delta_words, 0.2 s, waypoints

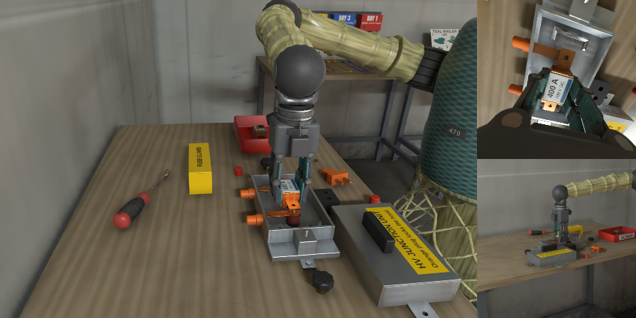R 105 350 578, 1 100 0, 99 -1 12, 35. Base. Camera 409, 1 44 90, 100 -2 0

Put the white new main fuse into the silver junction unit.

R right 1 down 6 tipaway 0 close 12 B500500500
